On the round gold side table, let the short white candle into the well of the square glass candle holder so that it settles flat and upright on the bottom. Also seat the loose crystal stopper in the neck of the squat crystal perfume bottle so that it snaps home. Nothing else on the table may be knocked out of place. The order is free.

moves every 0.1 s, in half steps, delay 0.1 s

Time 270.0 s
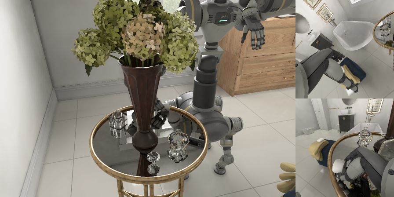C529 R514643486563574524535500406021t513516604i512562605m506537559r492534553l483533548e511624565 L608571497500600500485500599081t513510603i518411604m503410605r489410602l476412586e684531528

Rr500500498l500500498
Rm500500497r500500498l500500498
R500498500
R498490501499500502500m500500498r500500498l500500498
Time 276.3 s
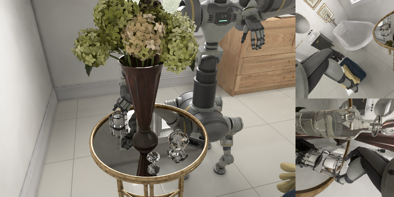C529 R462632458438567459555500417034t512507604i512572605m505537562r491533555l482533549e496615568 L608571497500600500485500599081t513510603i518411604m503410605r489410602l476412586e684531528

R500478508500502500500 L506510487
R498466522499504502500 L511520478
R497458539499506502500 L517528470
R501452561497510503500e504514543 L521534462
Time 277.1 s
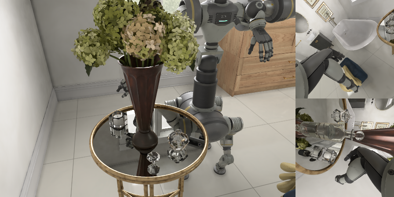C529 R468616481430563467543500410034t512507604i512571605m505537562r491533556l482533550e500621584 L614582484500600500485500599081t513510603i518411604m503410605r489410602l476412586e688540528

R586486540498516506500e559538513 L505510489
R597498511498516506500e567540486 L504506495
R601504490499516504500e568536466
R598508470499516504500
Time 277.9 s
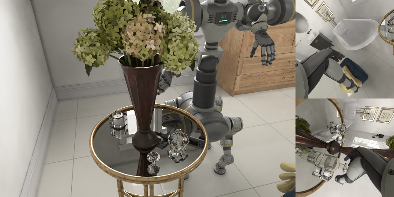C529 R508616473420558484520500402034t512507604i512571605m505537562r491533556l482533550e529633567 L615583483500600500485500599081t513510603i518411604m503410605r489410602l476412586e689541528

R572512425500518500500e555488420
R561510426500516500500e533478424
R551510432499514502500e516474430
R539508445500512500500e507474440
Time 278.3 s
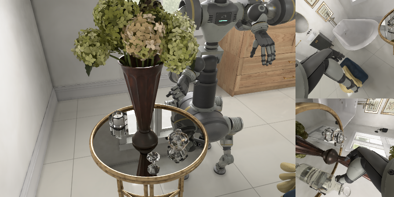C529 R523619456418557495506500400034t512507604i512571605m505537562r491533556l482533550e538628550 L615583483500600500485500599081t513510603i518411604m503410605r489410602l476412586e689541528

R529506456500510500500e511478455
R519504470e509484469 L500498500
R511502482500502500500e499490481
R503500490e496494491
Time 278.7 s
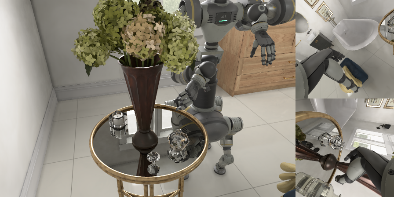C529 R526620450418557499502500400034t512507604i512571605m505537562r491533556l482533550e539625542 L615583483500600500485500599081t513510603i518411604m503410605r489410602l476412586e689541528

Re499498498
hold
R499500502
hold
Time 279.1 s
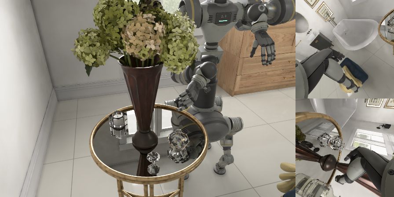C529 R526620450418557499502500400034t512507604i512571605m505537562r491533556l482533550e539624541 L615583483500600500485500599081t513510603i518411604m503410605r489410602l476412586e689541528

hold
R500498500 L500502500
L501508498e500526492
R500498500e498514491 L501518498e503552484
Re500520487 L501526498502500501500e502564480
R501494498498500499500e499526483 L499526498e500566477
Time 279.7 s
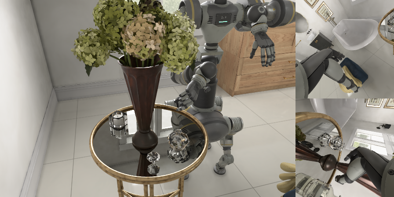C529 R526620450418557499502500400034t512507604i512571605m505537562r491533556l482533550e539627540 L615586482500600500485500599081t513510603i518411604m503410605r489410602l476412586e689550525

Re498532479 L498530499e500570473
Re499536475 L501536498e501576469
Re500540471 L501540498502500501500e499580466
Re501540467 L500540500e496582463
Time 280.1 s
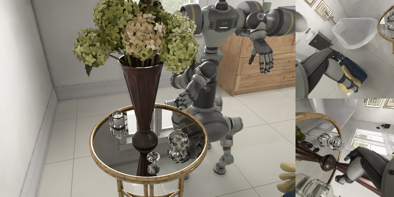C529 R526619450418557498502500400034t512507604i512571605m505537562r491533556l482533550e538635535 L615594482500600501485499599081t513510603i518411604m503410605r489410602l476412586e689567519

Re500540465 L500540500e494582463
Re500540463 L500540500e492580462
Re501540461 L500538500e490578462
R500500500e501536461 L500534500e488570463
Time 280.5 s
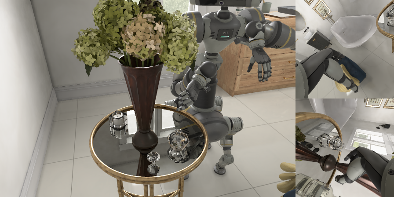C529 R526619450418557498502500400034t512507604i512571605m505537562r491533556l482533550e538644527 L615603482500600502485498599081t513510603i518411604m503410605r489410602l476412586e687585511

Re500532465 L499528502e493548467
Re501526467 L499524502498500499500e500522471
R499500502e502522473 L499520502e505506476
R498504499e500516479 L499516502e503500482
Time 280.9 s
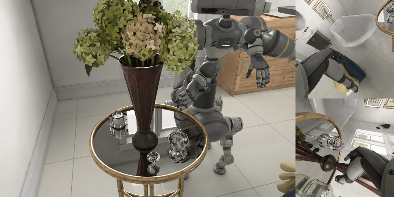C529 R527619450418557498502499400034t512507604i512571605m505537562r491533556l482533550e538651520 L615610482500600501485499599081t513510603i518411604m503410605r489410602l476412586e687592504

R498504499502502501500e500510487 L499508502e503498488
Re500504494 L499502502498500499500e502496494
R502502501500500500500
R500502500
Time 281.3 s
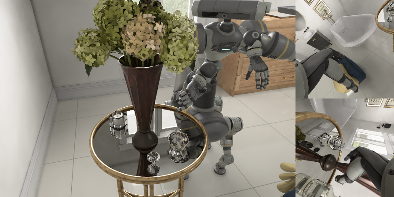C529 R526619450418557499501500400034t512507604i512571605m505537562r491533556l482533550e538652518 L615611483500600500485500599081t513510603i518411604m503410605r489410602l476412586e687591502

L500502500
hold
Rt500499500i500501500
R496504493t500495500i500504500
R490504483501502498500t500492500i500507500e516500494
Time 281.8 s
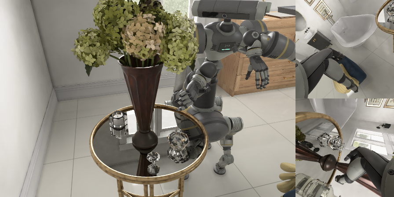C529 R526620450418557499502500400036t512506604i512573605m505537562r491533556l482533550e538652518 L615611483500600500485500599081t513510603i518411604m503410605r489410602l476412586e687591502

R481506465500504494500e533496487
R473510448500506492500e524488476
R462512431500510487500
R456516414499512483500
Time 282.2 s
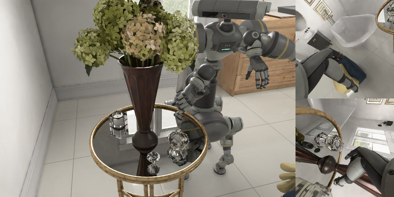C529 R520622439422563503496500400045t512499604i512578605m505537562r491533556l482533550e543649512 L615611483500600500485500599081t513510603i518411604m503410605r489410602l476412586e687591502

R456516408499512481500
R456516408497512480500
R456518408496514478500
R455520410497514476500
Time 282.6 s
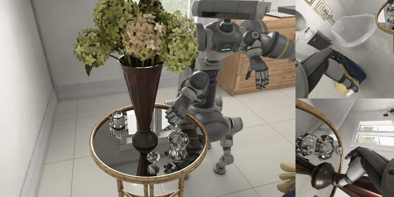C529 R511625421432573509487500401046t513499604i512578605m505537562r491533556l482533550e543638500 L615611483500600500485500599081t513510603i518411604m503410605r489410602l476412586e687591502

R461522418496512478500
R467524428495510480500
R471522442495508482500
R476520455496506486500
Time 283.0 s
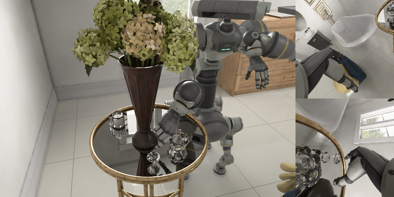C529 R504630404446583513478501402046t512499604i512578605m505537562r491533556l482533550e542624491 L615611483500600500485500599081t513510603i518411604m503410605r489410602l476412586e687591502

R484516470496504491500
R492512483497502495500
R496506493
hold
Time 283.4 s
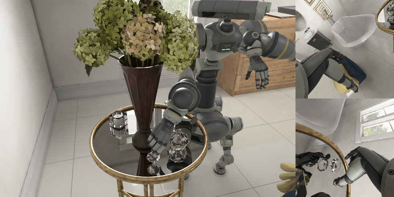C529 R501634399451586513475501403046t512499604i512578605m505537562r491533556l482533550e541620488 L615611483500600500485500599081t513510603i518411604m503410605r489410602l476412586e687591502

hold
R500500500
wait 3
R501508498t500504500i500498500
R499518498t500506501i500495501
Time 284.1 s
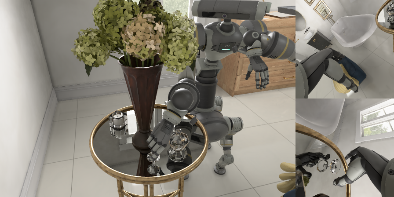C529 R501634398451586513475500403045t512500604i512578605m505537562r491533556l482533550e541620488 L615611483500600500485500599081t513510603i518411604m503410605r489410602l476412586e687591502

R498524499t501522500i502479500m500500498r500501498l501500499
R498526499t500501500i500499500m500499500r500501500l501500500
R499522498t501512499i501490499m500499499r500500499
R499518498t499491499i499510499m500500501r500500501l500500501
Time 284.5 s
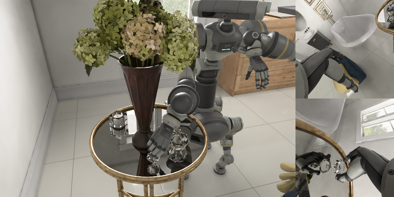C529 R500640398451586513475500403029t513511605i513569606m505536562r491534555l482533550e540621489 L615611483500600500485500599081t513510603i518411604m503410605r489410602l476412586e687591502

hold
Rt500490500
Rt500496500
hold
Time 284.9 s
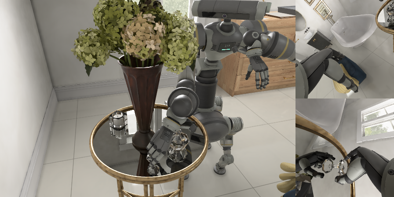C529 R500641398451586513475500403040t512504604i512575605m505537562r491534556l482533550e540622489 L615611483500600500485500599081t513510603i518411604m503410605r489410602l476412586e687591502

Rt500503500i500498500
Rt500506500i500495500
Ri500495500
Rt500504500i500495500
Rt500503500i500495500
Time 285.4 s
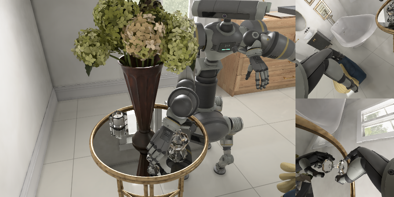C529 R500641398451586513475500403031t512509604i512569605m505537562r491534556l482533550e540622489 L615611483500600500485500599081t513510603i518411604m503410605r489410602l476412586e687591502

Rt500503500i500495500
Rt500504500i500495500
Rt500504500i500495500
Rt501500500i500498500
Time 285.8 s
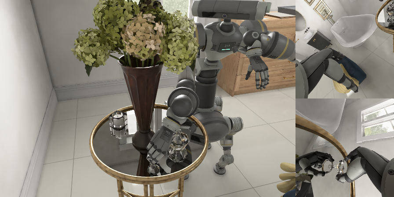C529 R500641398451586513475500403026t512512604i512565605m505537562r491534556l482533550e540622489 L615611483500600500485500599081t513510603i518411604m503410605r489410602l476412586e687591502

Rt501505500i501495500r500500499l500500499
Rt501511498i501489498m500500498r500500497l500500498
Rt501516497i502485497m500500497l501500498
Rl501500498
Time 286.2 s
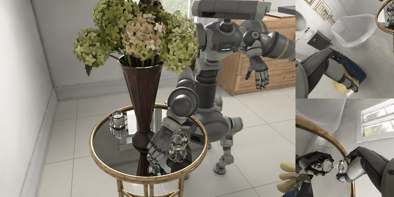C529 R500641398451586513475500403024t513513604i513564605m505537560r491534553l482533548e540622489 L615611483500600500485500599081t513510603i518411604m503410605r489410602l476412586e687591502

Rt501516498i502484497m501500497r500500498l501501498
Rr500500498
Rm500500497r500500498l500500498
Rt501516497r500500498l500500498
R500500500
R502492501m500500498r500500498l500500498
